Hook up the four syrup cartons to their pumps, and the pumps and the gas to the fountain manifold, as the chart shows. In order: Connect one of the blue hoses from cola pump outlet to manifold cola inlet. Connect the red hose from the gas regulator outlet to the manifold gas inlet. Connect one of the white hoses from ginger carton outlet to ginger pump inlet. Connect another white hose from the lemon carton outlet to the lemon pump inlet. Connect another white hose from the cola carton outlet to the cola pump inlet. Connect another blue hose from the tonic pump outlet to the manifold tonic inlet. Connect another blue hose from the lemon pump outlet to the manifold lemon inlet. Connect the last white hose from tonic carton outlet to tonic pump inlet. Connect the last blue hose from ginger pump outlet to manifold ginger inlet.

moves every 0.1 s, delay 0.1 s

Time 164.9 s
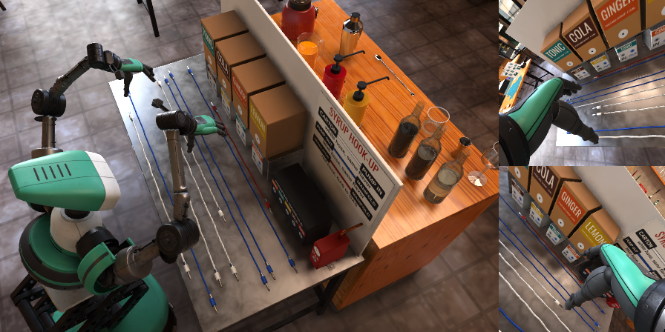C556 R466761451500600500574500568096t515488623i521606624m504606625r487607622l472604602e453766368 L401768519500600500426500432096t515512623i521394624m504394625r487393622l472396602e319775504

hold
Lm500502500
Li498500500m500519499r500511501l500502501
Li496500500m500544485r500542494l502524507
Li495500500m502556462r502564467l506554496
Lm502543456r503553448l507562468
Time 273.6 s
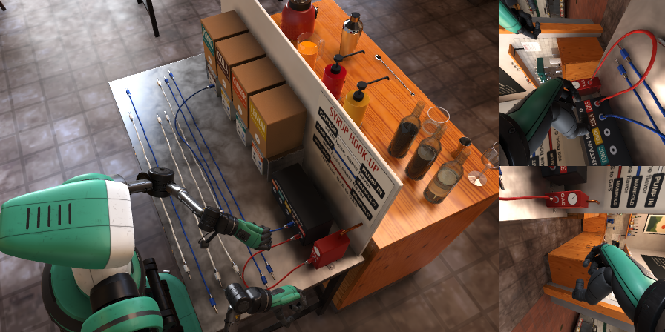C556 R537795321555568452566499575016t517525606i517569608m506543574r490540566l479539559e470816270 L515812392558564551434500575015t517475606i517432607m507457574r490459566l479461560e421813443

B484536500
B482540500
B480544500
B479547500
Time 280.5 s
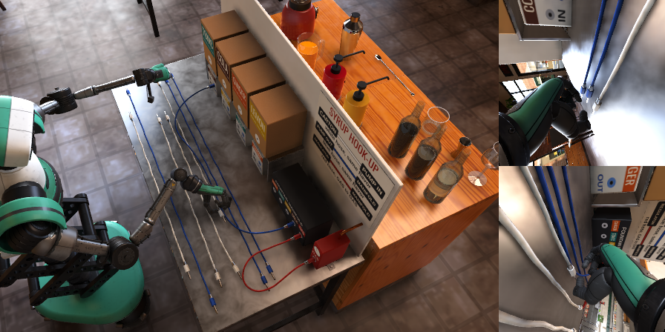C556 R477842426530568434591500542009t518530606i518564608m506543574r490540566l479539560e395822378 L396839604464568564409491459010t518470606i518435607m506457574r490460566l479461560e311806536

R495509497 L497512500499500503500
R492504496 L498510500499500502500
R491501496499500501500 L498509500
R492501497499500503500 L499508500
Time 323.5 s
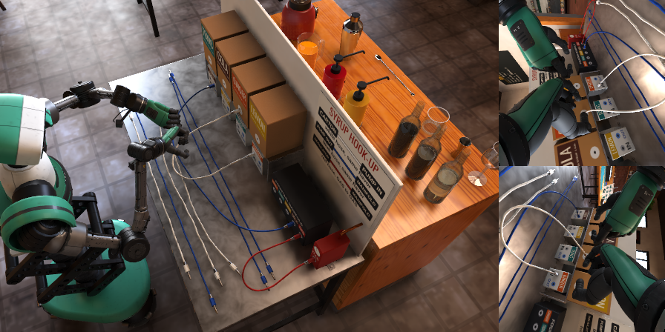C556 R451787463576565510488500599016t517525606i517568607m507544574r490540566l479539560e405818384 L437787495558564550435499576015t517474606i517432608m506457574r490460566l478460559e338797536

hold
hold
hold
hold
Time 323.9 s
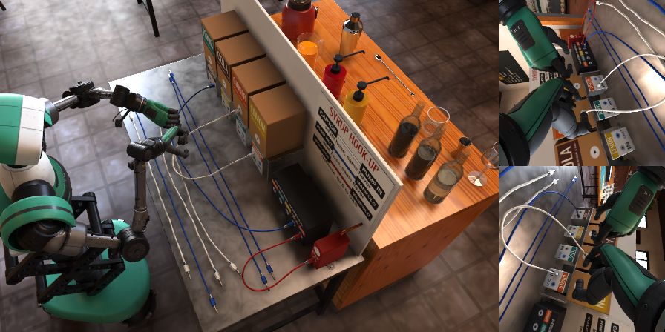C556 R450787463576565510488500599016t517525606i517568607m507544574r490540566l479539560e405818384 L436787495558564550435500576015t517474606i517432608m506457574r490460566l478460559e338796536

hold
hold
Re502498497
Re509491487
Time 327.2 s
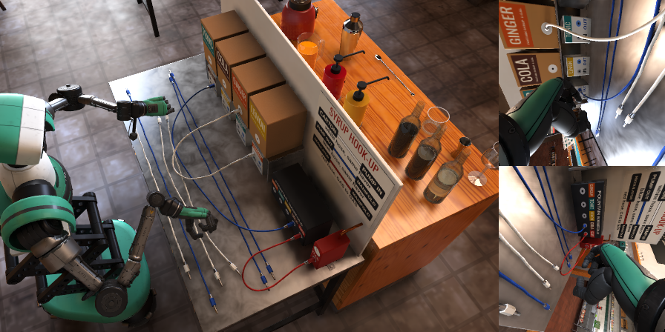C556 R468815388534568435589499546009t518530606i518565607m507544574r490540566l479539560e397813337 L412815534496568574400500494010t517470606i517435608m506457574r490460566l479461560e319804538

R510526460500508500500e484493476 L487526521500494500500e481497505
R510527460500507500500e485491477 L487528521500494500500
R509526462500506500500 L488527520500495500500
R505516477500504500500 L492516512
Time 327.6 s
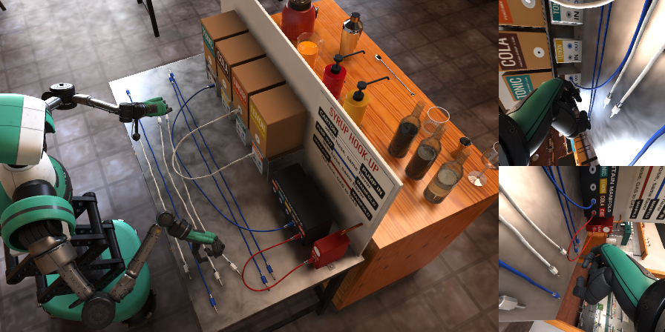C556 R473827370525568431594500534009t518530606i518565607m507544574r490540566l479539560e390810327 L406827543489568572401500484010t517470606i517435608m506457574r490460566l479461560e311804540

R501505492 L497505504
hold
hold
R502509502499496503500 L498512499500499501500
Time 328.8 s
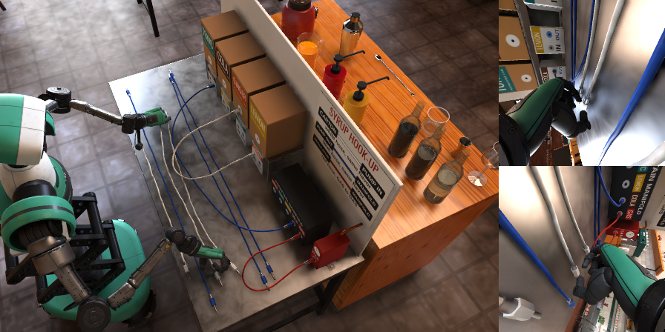C556 R476844365524567430589514544009t518530606i518565607m507544574r490540566l479539560e387811325 L401845546485568572402500479010t517470606i517435608m506457574r490460566l479461560e306807538

R501508501 L497509500498500510500
R501508501 L500512500498500510500
R501508501 L501513501498500509500
hold
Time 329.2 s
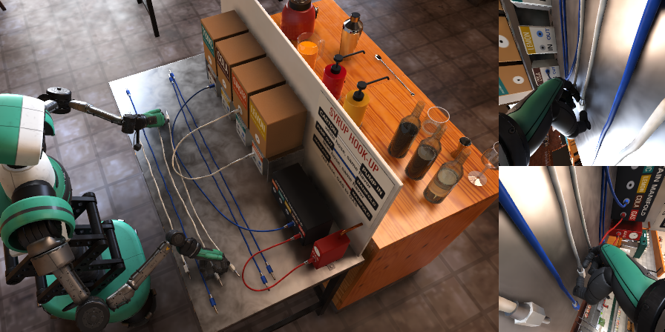C556 R476847365525568431588514545009t518530606i518565607m507544574r490540566l479539560e386811325 L399847545479568570403492479009t517470606i518437607m506457574r490460566l479461560e308808538

Ri499501502 Li499496503
hold
Li499496503
Ri499502502 Li499495504
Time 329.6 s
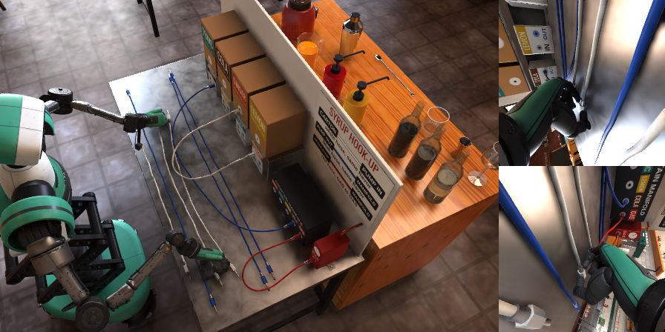C556 R476847365525568431589512545009t518530606i518563607m507544574r490540566l479539560e386812325 L399847545476568570403488479008t517470606i518438606m506457574r490460566l479461560e309808538

Rt500502501i500499502 Lt500497500i499499503
Rt500505500i500496501 Lt500495500i500502502
L500508500i500503502
Ri501495501 Lt500496500i500503501
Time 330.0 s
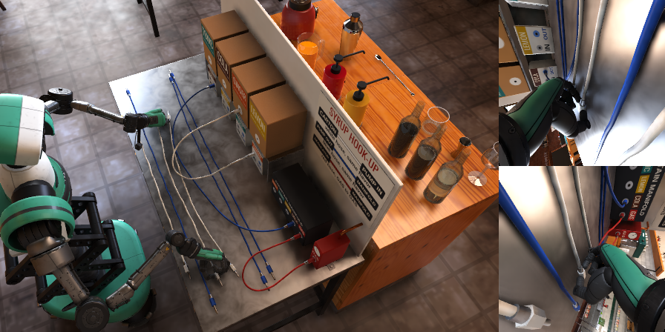C556 R476847366526568431589512545007t518531607i518563607m507544574r490540566l479539560e386812325 L400847545476568570403488479006t517468606i518438606m506457574r490460566l479461560e309808538

Rt500502500 Lt500498498i500501500
Rt501501498i501496498 Lt502489494i502509496m500500498r500500497l500500498
R499507499t501510494i502489493m500500498r500500498l500500498 Lt503482489i504516491m500500497
Rt502518489i504482488m500500497r500500497 Lt503480487i504518489m500500497r500500497l501500497
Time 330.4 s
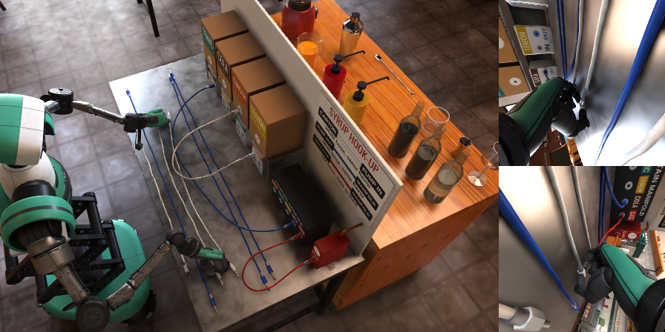C556 R477847366526568431589512545003t518534606i518561608m507544574r490540566l479539560e386812325 L400847546476568570403488479004t517467606i518439606m506457574r490460566l479461559e309808538

Rt502520488i504481488m500500497l501500497 Lt503479487i504519489m500500497r500500497
Rt502521487i504481489m500500497r500500497l501501497 Lm500500497r500500497l501499498
Rm500500497r500500497 Lm500500497r500500497l501500498
Rm500500497l500500498 Lm500500497r500500497l500500498
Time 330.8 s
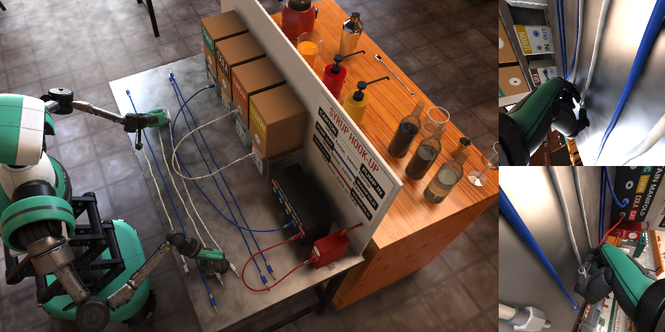C556 R477847365525568431589512545002t518535606i518560606m507544570r490540562l479539556e386812325 L400847546476568570403488479003t517466606i518439606m506457569r490460562l479460556e309808538

Rm500500497r500500497l500500498
L498507499m500500497r500499497l500500498
Rm500500497r500501497l500501498 L498503499
L496498499m500500497l500499498
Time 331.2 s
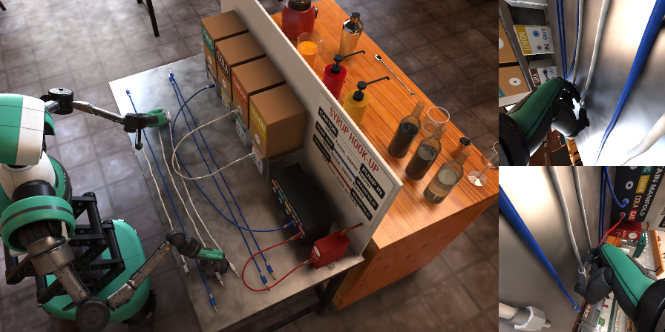C556 R476847366525568431589512545002t518535606i518560607m507544567r491540559l479540554e386812325 L400847545476568570403488479003t517466606i518439606m506457566r490460559l479460554e309808538

Rm500500497r499501498l500501498 L494496499
L493496499t502481488i503517490m500499498r500499499
L496501499t501486491i502514493r500499498l500499498
Rm500501499r500502499l500501499 L498506499t501491495i501509496
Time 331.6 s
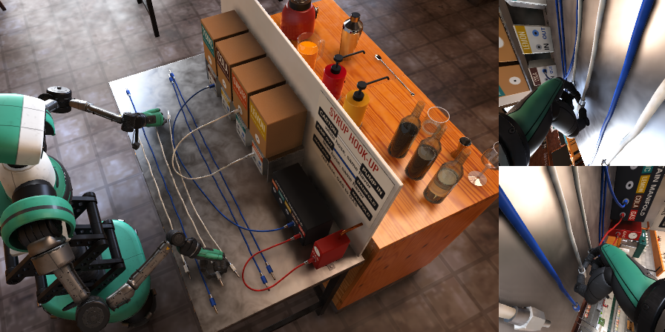C556 R476847366525568431589513545002t518535606i518560607m507544563r490541557l478541552e386812325 L397846545475568569403486479001t518465606i519441606m506456563r490459557l478459552e307807538

Lt500497498i498504498r500501500l501500500
L499509498t500501501i496499500m500501501r500501501l500501501
Lt501501500i499498500
Lt501502501i500497501r500500501l500500501
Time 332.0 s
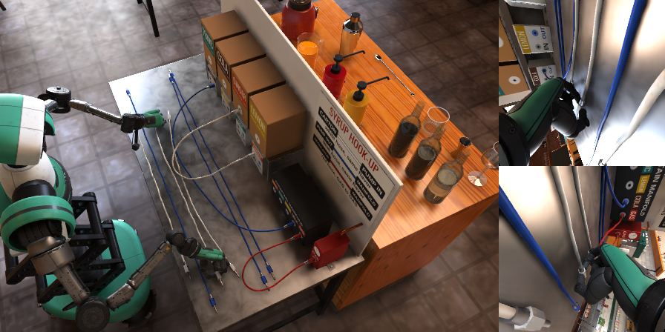C556 R476847366525568431589512545002t518535606i518560607m507545563r490543556l478542551e386812325 L397847545476568569403487479003t518466607i519441606m506456563r491459557l478459551e307807538

Lt500502500i500496501
Lt499506500i499492501m500500502r500500502l501500502
Lt498509499i498487502m500500506r500501504l500500503
Lt499508500i498486503m500500506l500501503
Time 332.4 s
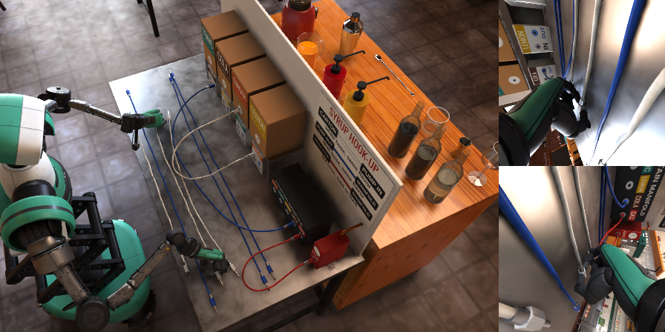C556 R476847366525568431589512545002t518535606i518560607m507545563r490543556l478542551e386812325 L397847545475568569403487479008t518471607i518438605m506457565r491459558l478459553e306807538

Lt499504500i498487503m500500506r500500506
L501502500t500501500i498490503m500500505l500500502
L501497500i499492503l500500502
L501491500t501497500i500498502m500500503r499500502l501501504
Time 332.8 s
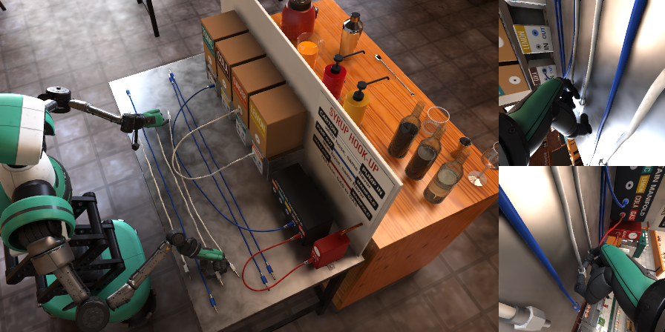C556 R476847366525568431589512545002t518535606i518560607m507545563r490543556l478542551e386812325 L397847545476568569403487479020t517477607i516426607m506457572r491460564l478460556e306807538

L501487501t501495500i501508500
L501487500
L501490500t500498500
L501493500i501505499e502495503
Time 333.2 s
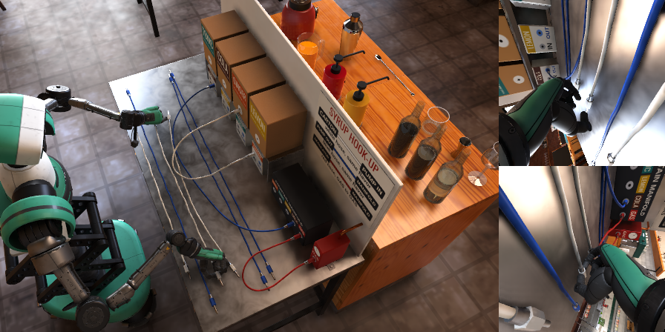C556 R476847366525568431589513545002t518535606i518560607m507545563r490543556l478542551e386812325 L397842545475568569403486479013t518472606i517431608m506457574r490460566l479461559e307806539

L501494500t500501500e501495502
L501495499t500499500
L501497499t500501499
Lt500495498i501506498m500500498r500500498l500500499
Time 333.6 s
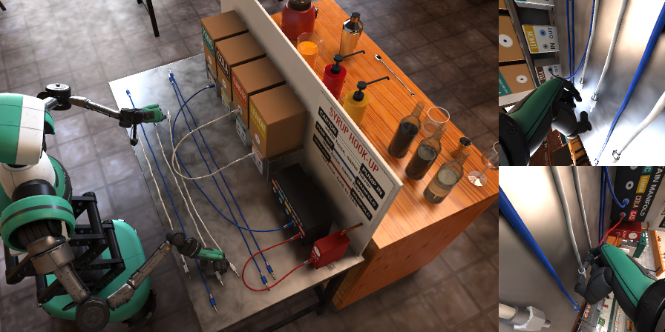C556 R476847366525568431589513545002t518535606i518560607m507545563r490543556l478542551e386811325 L397839545475568569403486479011t518472607i518435607m506457574r490460566l479461559e307804540

Lt500500499i500501500m500499500r501500500l500499500
Lt500495499i500505499m500500498r500500499l500500499
Lt500501501i499497501m500500501r500500501l500500501
L502504500500497500500
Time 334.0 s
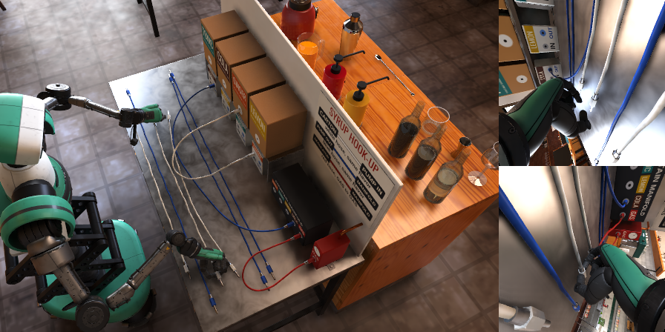C556 R476847366525568431589513545002t518535606i518560607m507545563r490543556l478542551e386811325 L397839545475568569403486479007t518469605i518438607m507457573r490460565l479461559e307804540

L503509500500494501500
L503511499500494501500
L502511499
L502511499
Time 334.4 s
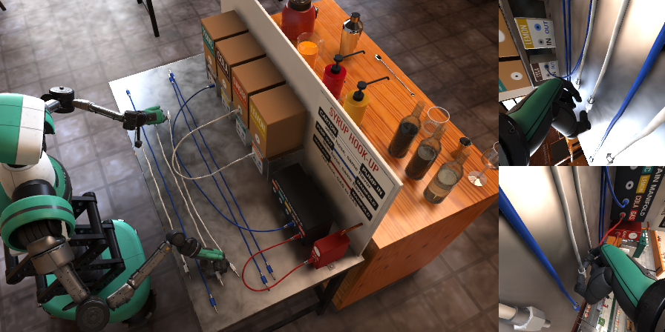C556 R477847366525568431589513545002t518535606i518560607m507545563r490543556l478542551e386811325 L397843545470568567405485472010t518471606i518435607m507457574r490460566l478461560e310807538

L501511500
L501512500
L500512500
L500509499500500500500i500500501
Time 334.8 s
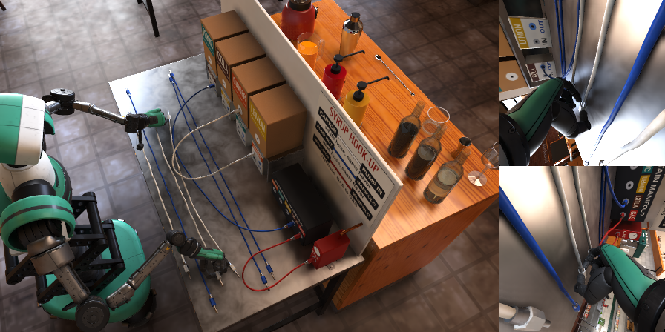C556 R476847366525568431589512545002t518535606i518560607m507545563r490543556l478542551e386811325 L398847545470567568405486472009t518471606i518436607m507457574r490460566l478461560e310809537

hold
hold
Li500499502
Li499498503
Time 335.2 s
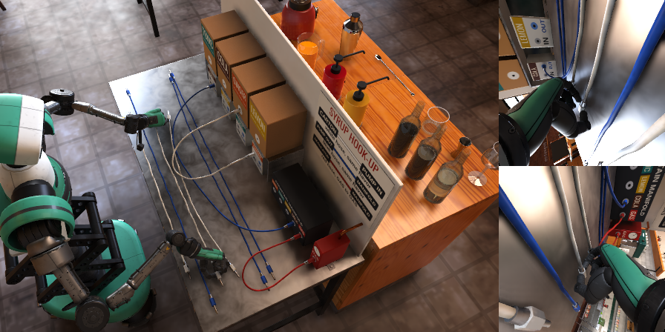C556 R476847366525568431589512545002t518535606i518560607m507545563r490543556l478542551e386811326 L398847545471568568405488471009t518471606i518437606m507457574r490460566l478461560e310809537

Lt500497500i500501502
Lt500495500i500503501
Li500504501
Lt500496500
L498508498t500502500i500504501
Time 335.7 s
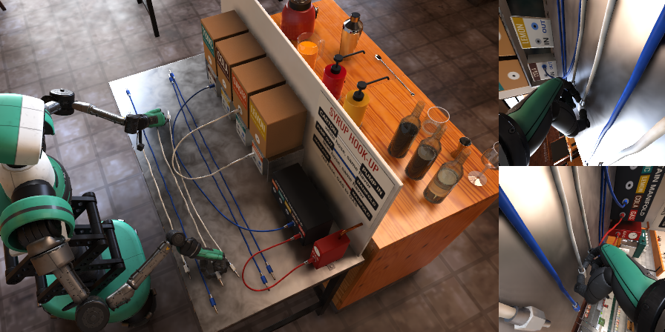C556 R476847366525568431589512545002t518535606i518560607m507545563r490543556l478542551e386811326 L398847545471568568405488472005t517467606i518438607m507457574r490460566l478461560e310809537

Lt500503500i500502501
Lt501494497i501507497m500500499r500500499l501500499
Lt502484492i503515492m500500497r500500497l501500497
Rt502521485i504481489 Lt503478487i505521486
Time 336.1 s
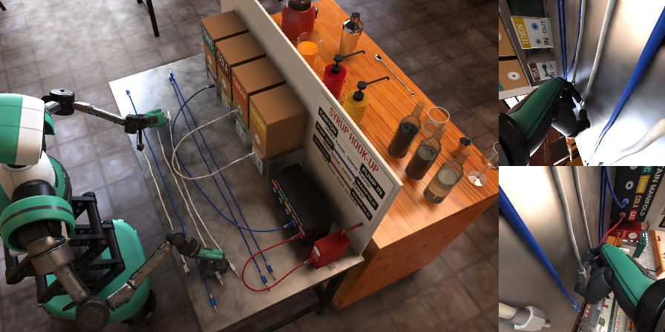C556 R476847366525568431589512545002t518535606i518560607m507545563r490543556l478542551e386811326 L398847545471568568405488471003t518466606i518439607m507457574r490460566l479461559e310809537

Li504519488m500500497r500500497
Li504520489m500500497r500500497l501500497
Lm500500497
Lm500500497r500500497
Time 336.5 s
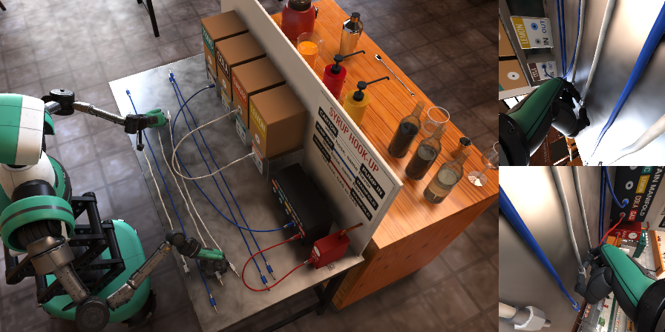C556 R476847366525568431589512545002t518535606i518560607m507545563r490543556l478542551e386811325 L398847545471568568405488472002t518465606i518440607m507457570r490460562l479461556e310809537

Li504520488m500500497r500499497l500500498
hold
R499505499 L498507499m500500497r500499498l500499498
R499497500 L499499498
R499487502 L500489497m500499498r500499498
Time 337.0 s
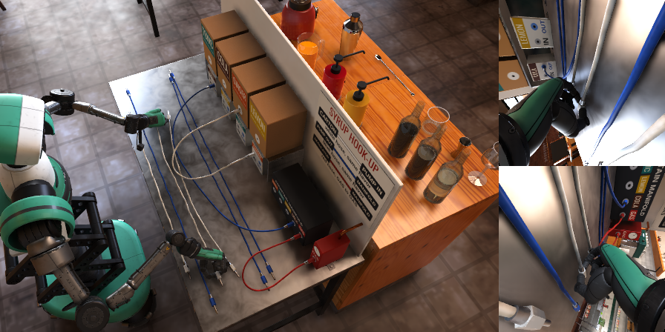C556 R476847366525568431589513545002t518535606i518560607m507545563r490543556l478542551e386811325 L398847545471568568405487472002t518465606i518440607m507457565r490459558l479460553e310809537

R499476504499499500500t502519486i504482489 L501478496501501501500
R497470505499497498500t501515489i503486492m500501499r500501499l500500499 L501470495502502500500t500484489i503516490m500499498l500499499
R495465507499494497500t500511492i502490495m500501498 L502465492503505498500t500488492i502512493m500499498r499499498l500499498
R494461509498492496500t500509493i502491496m500500499 L504460489504507498500t499492495i501509496m500499498
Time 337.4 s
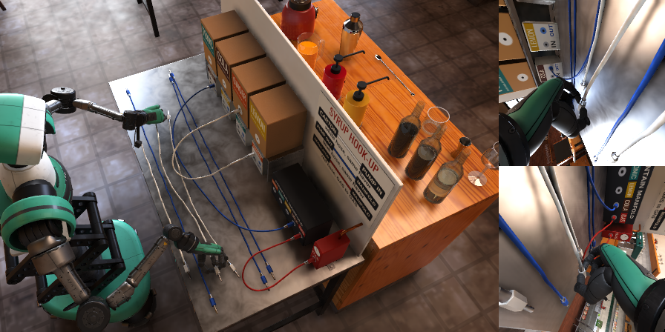C556 R475837367528567431587512548002t518535606i518560608m507545562r490543555l478542550e388809324 L398837543472566569404487474002t519465606i518440607m507455563r490459557l479459552e311807538

R493458510498491495500 L504457489505508498500r499499499l500499499e505488507
R494456509498490494500m500500501l500500501 L504456490506509497500r500498500
R495455507498489494500 L502455492506509497500
R496454506498489494500 L501454493506509497500
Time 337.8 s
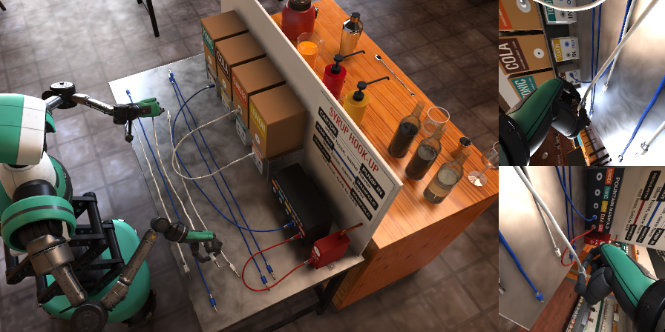C556 R473818372544561434580507560003t518535605i519560608m507545562r490544555l478542550e388802320 L400818538485561578401493486003t518465606i518440608m507455562r490457555l478458550e313803540

R497453504498489494500 L501453494506509497500
R497454503498489494500t501509495r499500501l501500500 L501453495506509498500
R497454503498489494500 L501454496506509498500
R497457503498490495500 L501458497505508497500
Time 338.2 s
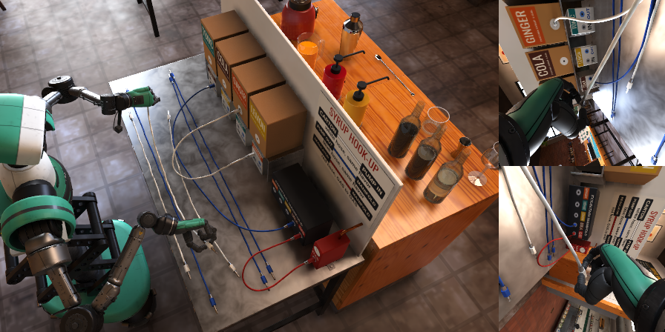C556 R472797374560554441569502572003t518535605i519560608m507546562r490544556l478542551e387793315 L401797536498554584400497499003t518465606i518441608m507455562r490456556l478458550e314797543

R498473502499494497500 L500474498503505498500
hold
L500499500
hold
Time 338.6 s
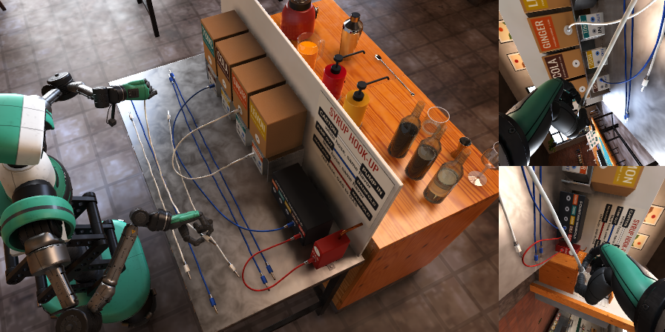C556 R472787375566551445564500577003t518535605i519560608m507546562r489544556l478542551e387790313 L401788535505551586400500506003t518465606i518441608m507455562r490456556l478458550e315794544

hold
hold
R500499500 L500501500
L500501500
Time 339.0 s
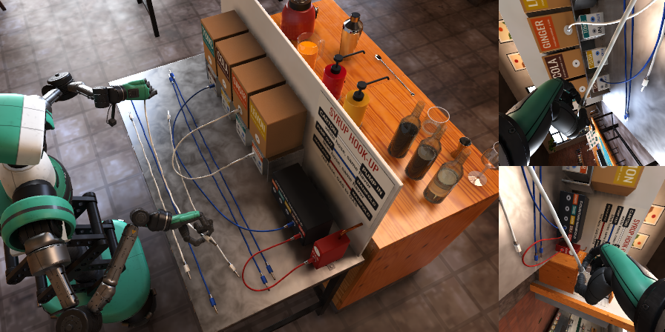C556 R472788375566551445564500577003t518535605i519560608m507546562r489544556l478542551e387790313 L401787535504551586400500505003t518465606i518440608m507455562r490456556l478458550e315794544

hold
hold
hold
hold
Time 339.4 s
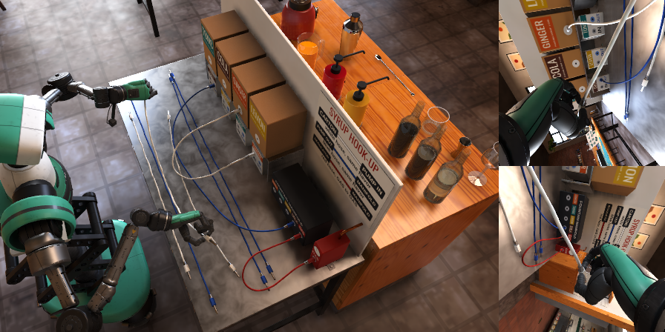C556 R472787375566551445564500577003t518535605i519560608m507546562r489544556l478542551e387789313 L402788535504551586400499505003t518465606i518440608m507455562r490456556l478458550e315794544

B502501500
B508503500
B516506500
B524508500
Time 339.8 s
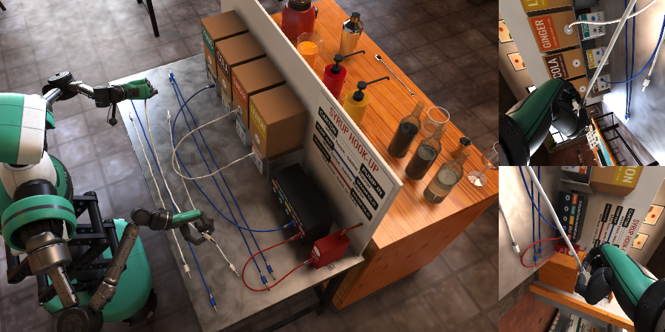C556 R473787376566551445564500577003t518535605i519560608m507546562r489544556l478542551e388789315 L403787536505551586400500505003t518465606i518440608m507455562r490456556l478458550e316794545

B530510500
B535512500
B537513500
B537513500
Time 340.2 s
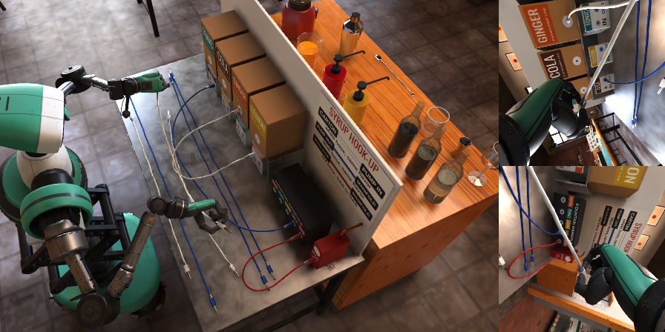C556 R485787386566551445564500577003t518535605i519560608m507546562r489544556l478542551e398790324 L414788547504551586400499505003t518465606i518440608m507455562r490456556l478458550e326794554

Rt502509496 B535512500
B531510500
B525509501
B519507501
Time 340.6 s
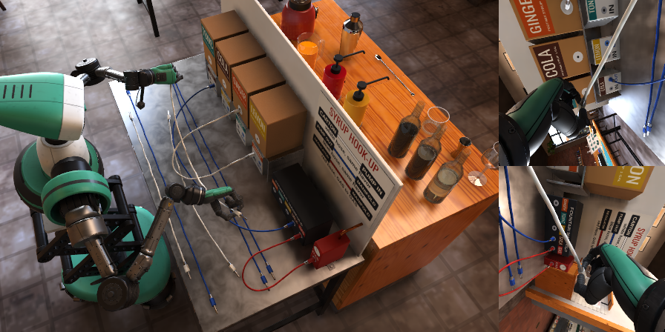C556 R496788397566551445564501577003t518535606i519559608m507546562r489544556l478542551e410789334 L425788558504551586400499505003t518465606i518440608m507455562r490456556l478458550e337794565

B511504500
hold
hold
R498499498
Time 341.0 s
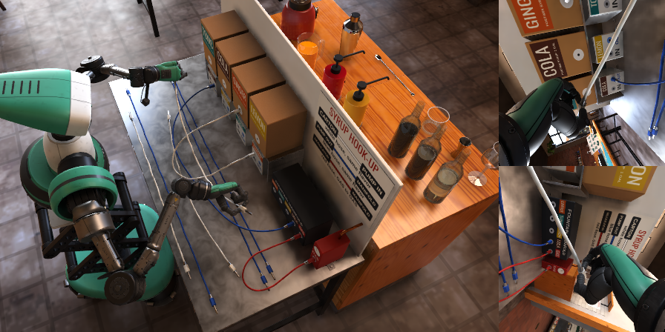C556 R499788400566551445564501577003t519535606i519559608m507546562r489544556l478542551e414789338 L428788561504551586400499505003t518465606i518440608m507455562r490456556l478458550e341794569

hold
hold
hold
hold
